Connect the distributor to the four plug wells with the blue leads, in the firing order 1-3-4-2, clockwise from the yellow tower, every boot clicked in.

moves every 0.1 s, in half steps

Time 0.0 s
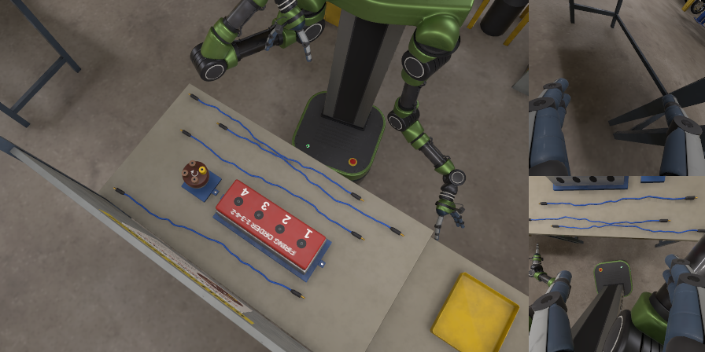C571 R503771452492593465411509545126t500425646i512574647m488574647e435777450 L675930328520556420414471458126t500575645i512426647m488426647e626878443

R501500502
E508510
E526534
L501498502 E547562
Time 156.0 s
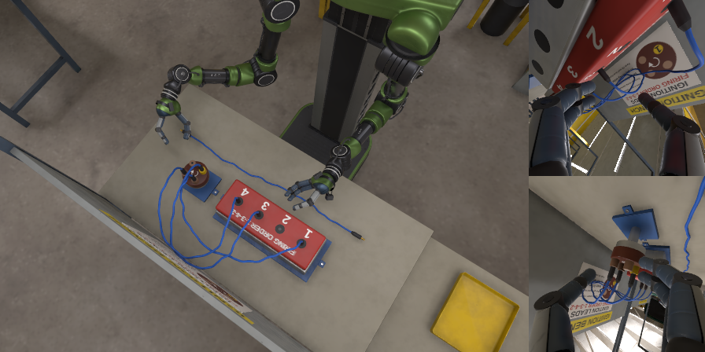C571 R395830405515556419583538541059t500461646i512539647m488538647e478837480 L506821336414520452523431431060t500539645i512462647m488462647e602835443

R500540544536494531500 L594534467492510440500
R501540543535492529500 L597542468496510439500
R501542543535492529500 L600548468500508438500
R501542543537492528500 L602554471505506438500
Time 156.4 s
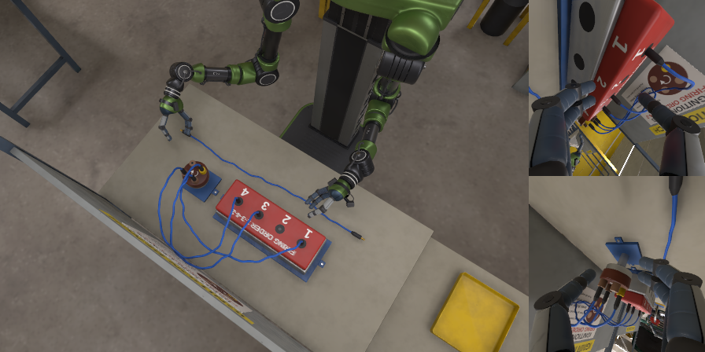C571 R395837412507573432574542553059t500461646i512539647m488538647e480838481 L522828330423546456493426433060t500539645i512462647m488462647e594836446

R501544543537492528500 L605558472509504437500
R504546544537490525500 L607562471512504437500
R504546544537490525500 L606564469514504436500
R503546542536488523500 L604568467516504437500
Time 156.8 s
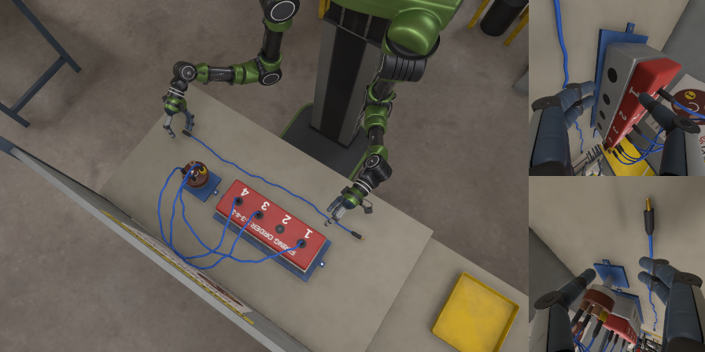C571 R394845420498586450565540565059t500461646i512539647m488538647e483838482 L539839326443572461467436430060t500539645i512462647m488462647e588837440

R503544542536488523500 L603568466519506440500
R503544539535488522500 L599566467519506444500
R504538537531490520500 L590558471518506450500
R504530529526492516500 L576548476515504460500
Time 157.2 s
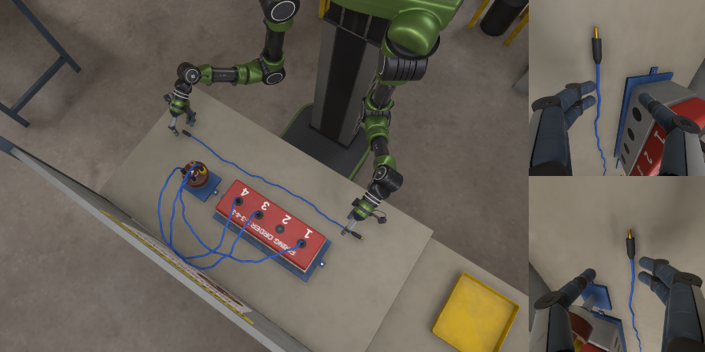C571 R394853426489594467555533576059t500461646i512539647m488538647e487839482 L556851320469590471447458426060t500539645i512462647m488462647e586839430

R503522525520494511500 L558536481512504469500
R502514516513496508500 L538522488509502479500
R501508509 L521512495506502488500
L509504499
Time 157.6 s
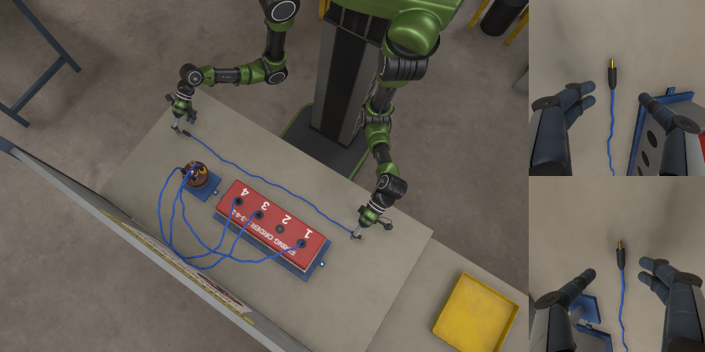C571 R395856430484596476551529581059t500461646i512539647m488538647e489839483 L564856318482596477440471425060t500539645i512462647m488462647e586839424

hold
hold
L501500502
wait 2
R500500503 L498500501
hold
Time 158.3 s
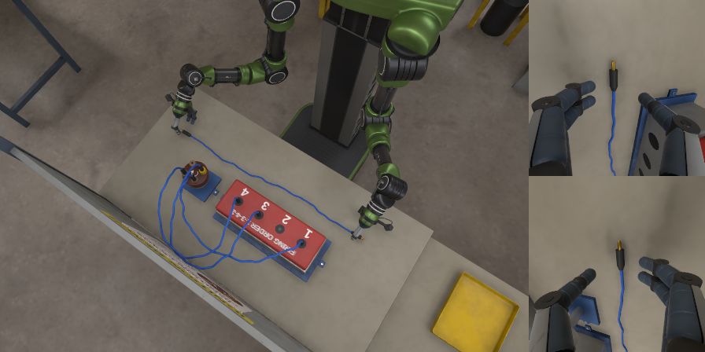C571 R394856430484596476551529581059t500461646i512539647m488538647e489839483 L564856318482596478440471425060t500539645i512462647m488462647e586839423

hold
hold
R500502500505498497500t500503500i500497500m500497500 L500504500504500495500t500497500i500503500m500503500
R499508496510498493500t500505500i500495500m500495500 L499510498509502491500t500495500i500505500m500505500
R499520491522500487500t500505500i500495500m500495500 L495522493518502484500t500495500i500505500m500505500
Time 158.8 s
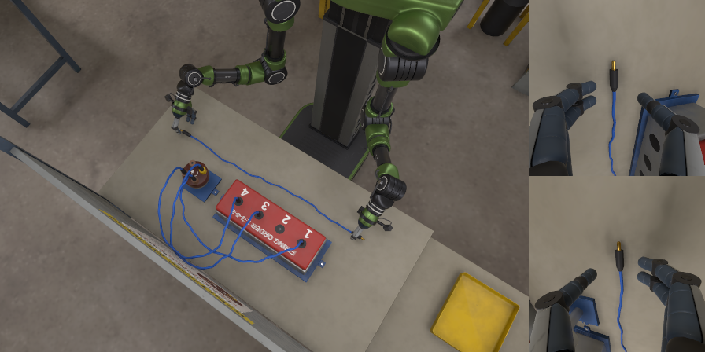C571 R394857430486596478551526582055t500464646i512537647m488535647e487839482 L564857318484597479439474425056t500537645i512464647m488464647e586839422

R498532487531502481500t500505500i500495500m500495500 L493530490528502478500t500495500i500505500m500505500
R498538484535502477500t500505500i500495500m500495500 L492538489533500474500t500495500i500505500m500505500
R498540484534502478500t500505500i500494500m500494500 L492538489531498475500t500495500i500505500m500505500
R500538490526502484500t500505500i500494500m500494500 L495536493523498481500t500495500i500505500m500505500
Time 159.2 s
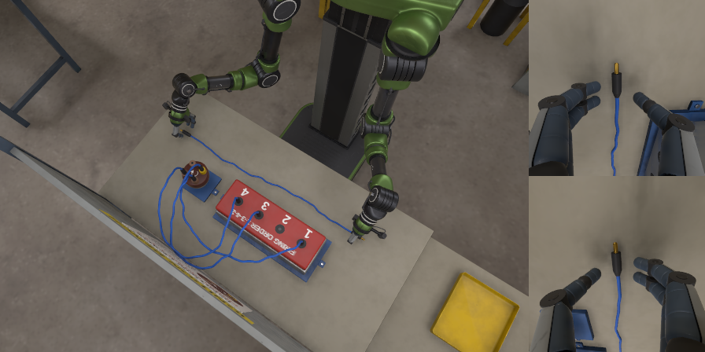C571 R394863428497600495554506584043t500470646i512531647m488530647e479838478 L563863316497600496437495423044t500531646i512470647m488470647e585839412

R502534496517502490500t500505500i500494500m500494500 L498532497515500487500t500495500i500505500m500506500
R503526500t500505500i500494500m500494500 L503526500t500495500i500505500m500506500
R501516502t500505500i500494500m500494500 L501518502t500495500i500505500m500505500
R501508502t500505500i500494500m500494500 L501510502t500495500i500505500m500506500
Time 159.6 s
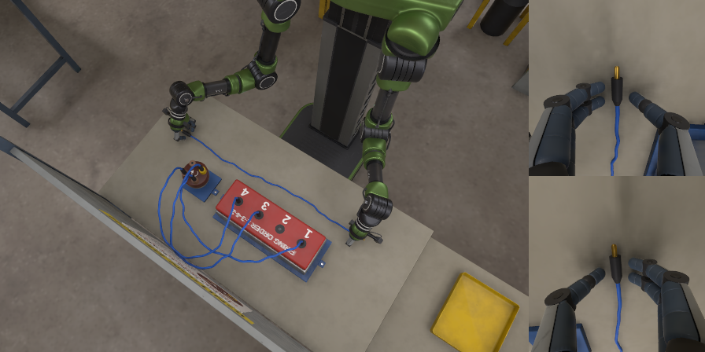C571 R394868427502600503554497584030t500476646i512524647m488522647e477837476 L563868316503600503437504423032t500525646i512476647m488477647e584838409

Rt500505500i500494500m500494500 Lt500495500i500505500m500506500
Rt500505500i500494500m500494500 Lt500495500i500505500m500506500
Rt500505500i500494500m500494500 Lt500495500i500505500m500506500
Rt500505500i500494500m500494500 L502504503t500495500i500505500m500506500
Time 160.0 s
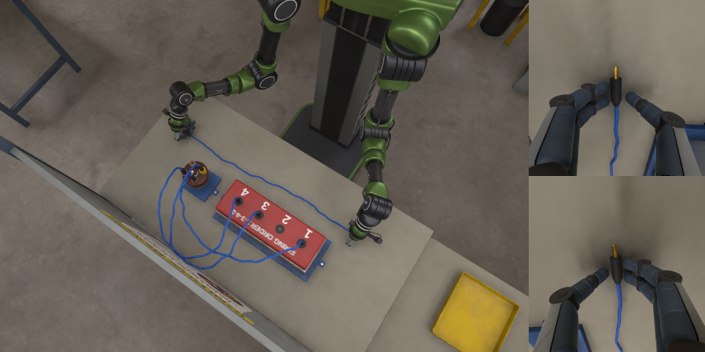C571 R394868427501600503554497584018t500481646i512517647m488516647e477837476 L563868315502600502437503423021t500520645i512482647m488483647e584838409

Rt500505500i500494500m500494500 Lt500495500i500505500m500506500
Rt500505500i500494500m500494500 Lt500495500i500505500m500506500
Rt500501499i500498499m500498499 Lt500495500i500505500m500506500
R501504502t500513494i500490495m500489495 Lt500495498i500505498m500505498
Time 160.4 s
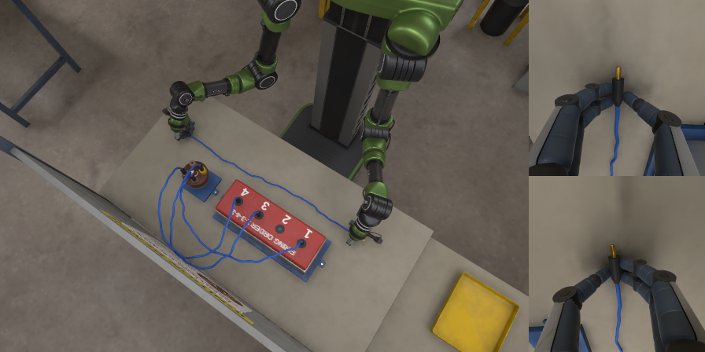C571 R394868427501600503554497584012t500483646i512513648m488512648e477837476 L563868315502600502437503423012t500517646i512486647m488489648e584838409

Rt500525487i500480490m500480490 Lt500482492i500514494m500514493
Rt500533480i500474486m500474485 Lt500471483i500522488m500523487
Rt500531482m500474486 Lt500469481i500525487m500525486
Lm500526486
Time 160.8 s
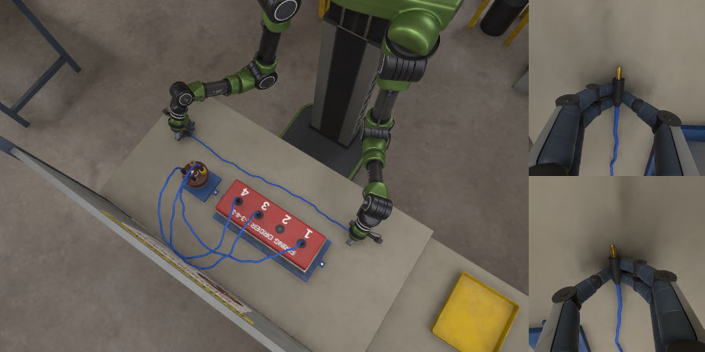C571 R394868427502600503554497584008t500486644i512512646m488511647e477837476 L563868315502600502437503423008t500514644i512488646m488490646e584838409

Lt500471483
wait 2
R501498502 L502498503
R503492500 L500494503
R504482499497502500500 L498482504498500504500
R507470495496502498500 L493470505495498506500
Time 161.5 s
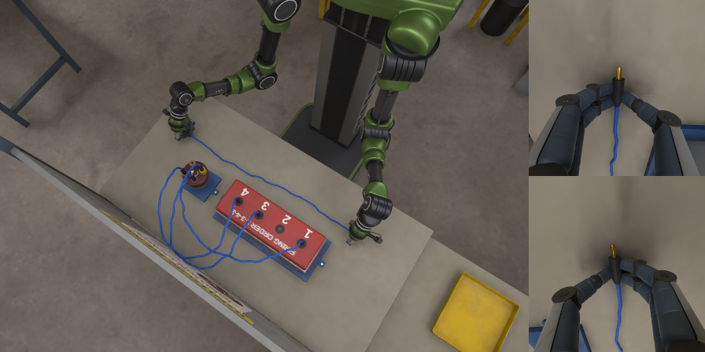C571 R394867427502600503555497584008t500486644i512512646m488511647e477837476 L562867316502600503437503423008t500514644i512488646m488490646e584838409

R507460490493506497500 L487456506488498514500
R508454484488508496500 L480446507482498523500
R509452479484512494500 L470440506473496534500
R511454475480516492500 L466438507468494542500
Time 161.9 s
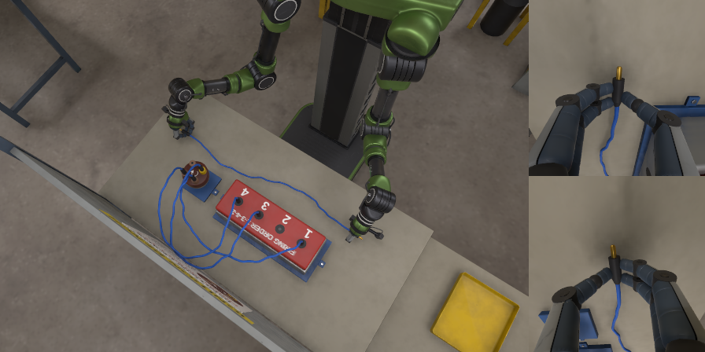C571 R395861424504600497558500581008t500486644i512512646m488511647e476837476 L559860316491599493438489422008t500514644i512488646m488490647e585839413

R511454470476518490500 L461438508465492547500
R510456469475520489500 L460436509463492551500
R510454469473518490500 L457434508463490551500
R511454467473520490500 L455432510464488553500
